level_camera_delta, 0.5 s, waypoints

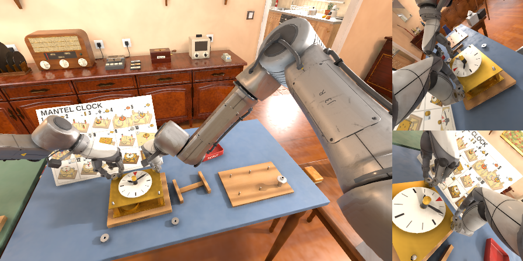R -153 536 477, -1 100 3, -66 -2 75, 9, tips 15 32 134, 17 65 135, 7 47 72, -11 44 63. L -288 537 438, 1 100 0, -97 1 -26, 8, tips 16 -32 134, 17 -66 135, 7 -47 72, -11 -44 64. Base. Camera 636, 0 61 79, 100 0 0

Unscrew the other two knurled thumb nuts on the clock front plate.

R501500502499367501491t501517495i503485495m500501496r500503497 L501499500502367499492t501484495i502516495m500499495r500497496 B500500500
